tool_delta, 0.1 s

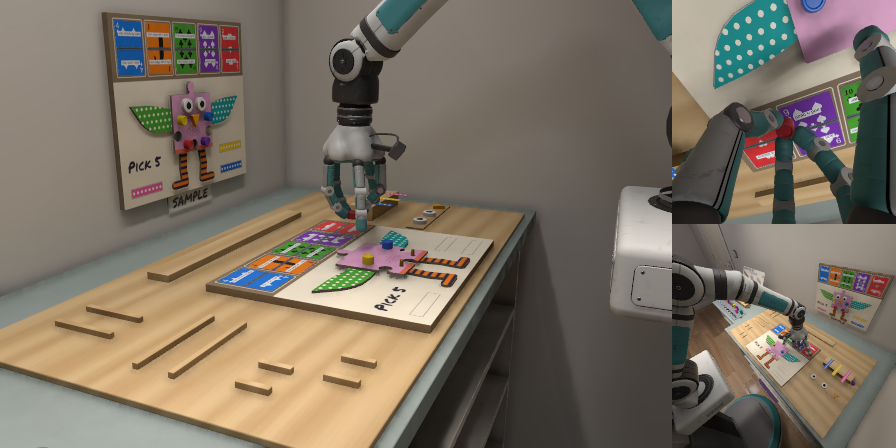R 28 264 1050, -2 100 2, -98 -2 18, 14, tips 0 -15 146, 90 -29 145, 10 12 146, -8 11 146, -91 -29 144. Base. Camera 336, 0 27 96, 100 0 0

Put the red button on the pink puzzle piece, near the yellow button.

R546471498501501494487t500506497i500500500m496495497r503495497l501501501 B500500500
